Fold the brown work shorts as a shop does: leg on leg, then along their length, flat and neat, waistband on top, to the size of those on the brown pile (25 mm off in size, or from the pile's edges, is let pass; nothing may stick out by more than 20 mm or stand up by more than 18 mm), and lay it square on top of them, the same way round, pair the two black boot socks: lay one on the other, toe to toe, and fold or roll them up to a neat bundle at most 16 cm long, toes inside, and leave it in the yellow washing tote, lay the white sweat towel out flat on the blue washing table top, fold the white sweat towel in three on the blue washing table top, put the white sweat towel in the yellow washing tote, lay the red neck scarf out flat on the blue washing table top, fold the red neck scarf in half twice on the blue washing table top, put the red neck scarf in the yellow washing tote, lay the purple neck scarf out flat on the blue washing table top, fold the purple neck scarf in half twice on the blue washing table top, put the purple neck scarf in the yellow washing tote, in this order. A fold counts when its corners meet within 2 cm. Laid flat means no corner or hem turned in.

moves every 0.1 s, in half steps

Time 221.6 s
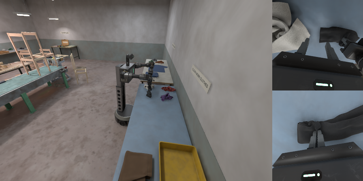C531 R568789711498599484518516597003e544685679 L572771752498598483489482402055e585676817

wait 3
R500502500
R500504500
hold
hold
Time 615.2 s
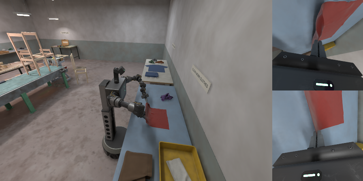C531 R534762522554582518584448486002e511672455 L548762606530567433584448486002e513704714

R453548508503498506500e506546501 L453548508501500506500
R453548508e509548507 L453548508501500504500e481520507
R453546508501500504500e509554509 L452548506501500504500
R452546506501500504500e503560506 L453546508501500504500
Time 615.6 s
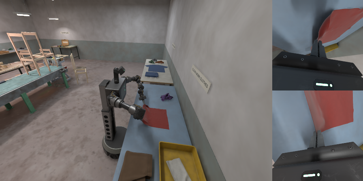C531 R524772524551584520586451486002e513682456 L538772608528569433586451486002e509708715

R450548506501500504500e501564504 L451548508501500504500
R450546506501500504500e494568501 L453546508
R457542507e487566496 L456542505500500502500
R462538504500500502500e478562489 L460540506501500504500
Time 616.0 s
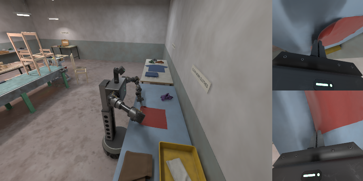C531 R515782525549585520587453486002e512696457 L528782609527570433587453486002e504714717

R468530503500500502500e475556486 L468530505
R474524504 L476524504
R482516503500500502500 L484516503
R490510502 L490510502
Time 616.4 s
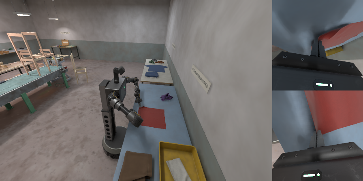C531 R509787525548586520588454486002e508706454 L523787610526570434588454486002e501717717

L494504501
L498502500
hold
hold
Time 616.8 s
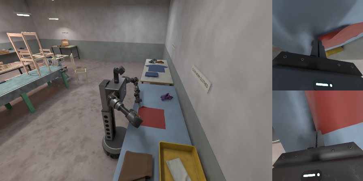C531 R509788526547586520588455486002e507707454 L522788610526570434588454486002e501718717

hold
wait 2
R498500500500500502505 L500500500500500502510
R498500500501500504509 L500500500502500502509
R498500502501500508500 L498498500
